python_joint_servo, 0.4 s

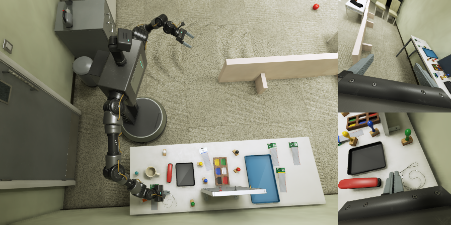R joints 46 74 -95 64 -1 19 -102, 495 -671 103, 64 15 -75, 27 -96 4, 2. L joints -24 33 55 135 -66 -18 -92, 397 485 329, 90 -11 -41, 0 -97 26, 110. Torso joints 873. Base. Camera 510 -574 1754, -9 29 -95, 97 25 -2
right.servo_j([0.810, 1.294, -1.666, 1.115, -0.010, 0.330, -1.776])
right.gripper.move(0.002)
left.servo_j([-0.425, 0.583, 0.967, 2.361, -1.156, -0.311, -1.612])
left.gripper.move(0.110)
torso.move(0.873)
base.move(0.000, 0.000, 0.000)

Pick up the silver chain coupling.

right.servo_j([0.996, 1.506, -1.587, 1.435, -0.259, 0.165, -1.849])
right.gripper.move(0.000)
